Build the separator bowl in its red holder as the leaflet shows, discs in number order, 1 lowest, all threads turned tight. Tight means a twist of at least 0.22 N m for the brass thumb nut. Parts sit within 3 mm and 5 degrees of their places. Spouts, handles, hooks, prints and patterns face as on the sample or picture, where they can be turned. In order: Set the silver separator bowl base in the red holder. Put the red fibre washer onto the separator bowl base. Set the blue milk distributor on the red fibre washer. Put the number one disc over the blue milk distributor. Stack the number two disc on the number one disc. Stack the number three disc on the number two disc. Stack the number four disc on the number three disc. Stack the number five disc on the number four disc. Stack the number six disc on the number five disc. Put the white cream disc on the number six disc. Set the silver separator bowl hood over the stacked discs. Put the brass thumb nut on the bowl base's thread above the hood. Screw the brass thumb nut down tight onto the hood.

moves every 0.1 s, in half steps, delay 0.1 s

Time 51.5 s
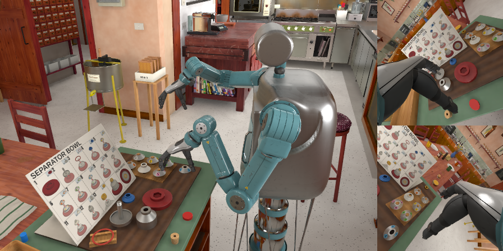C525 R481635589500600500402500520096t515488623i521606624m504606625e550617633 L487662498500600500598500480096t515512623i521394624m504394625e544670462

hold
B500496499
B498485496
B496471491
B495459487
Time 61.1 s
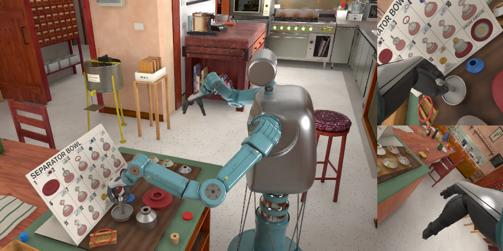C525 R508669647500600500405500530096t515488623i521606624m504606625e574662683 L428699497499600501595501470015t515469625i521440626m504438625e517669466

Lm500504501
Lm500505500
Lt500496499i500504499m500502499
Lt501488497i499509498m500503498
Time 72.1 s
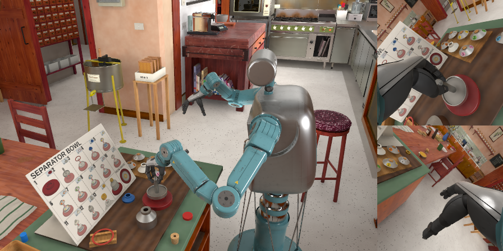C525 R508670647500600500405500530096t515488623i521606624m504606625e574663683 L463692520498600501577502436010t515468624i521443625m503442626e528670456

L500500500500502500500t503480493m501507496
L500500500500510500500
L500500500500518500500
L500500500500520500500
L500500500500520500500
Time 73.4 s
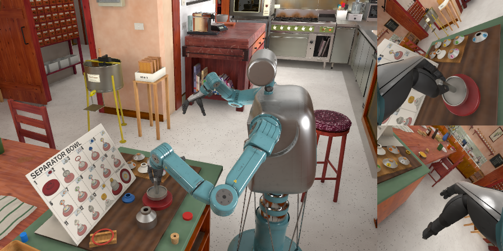C525 R508670647500600500405500530096t515488623i521606624m504606625e574662683 L463693520499600501548502412010t516468624i520443625m504443625e526669457

hold
hold
L500500500
L500502500t500481493i498513495m501507497
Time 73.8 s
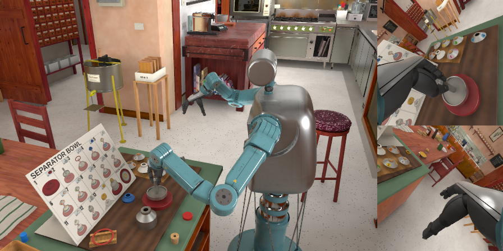C525 R508670647500600500405500530096t515488623i521606624m504606625e574662683 L463693520499600501548502412009t516467624i523444625m503442626e526669457

L500504500
hold
hold
Lt499483494i498512495
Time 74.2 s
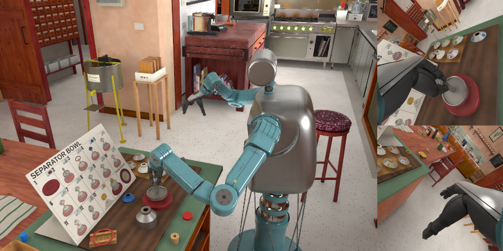C525 R508670647500600500405500530096t515488623i521606624m504606625e574662683 L463693520499600501548502412008t516467624i523444625m503442626e526669457

L500502500t500492498i499505498m500503499
Lt500501500i500499500m500499500
Lt500501500
L499498502500498500500t500501500i500498500m500498500
L500492500500496500500t500501500i500498500m500497500
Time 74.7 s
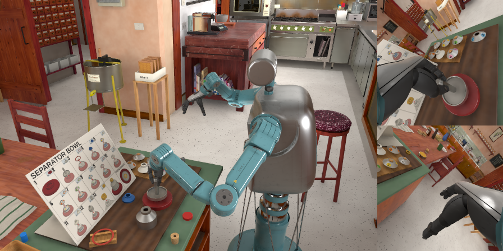C525 R508669647500600500405500530096t515488623i521606624m504606625e574662683 L463694520499600501548502412012t516469625i523443625m503442626e526669457

L500474500500492500500t500502500i500496500m500496500
L496458496500484500500t499508499i500489500m500489499
L478458478500478500500t499516499i499484500m501485499
L462468456501476498500t499518499i499481500m501482499
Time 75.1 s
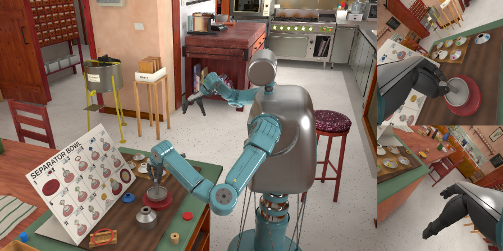C525 R508670647500600500405500530096t515488623i521606624m504606625e574662683 L462689520499600501554502416020t516472625i523438625m503437626e525668456

L456484449501472498500t499518500i499481500m501482500
L459500453500466500500t500517500i499482500m500482500
L454510448500464500500t500517500i499482500m500482500
L447514440500464500500t500514500i499485500m500485500
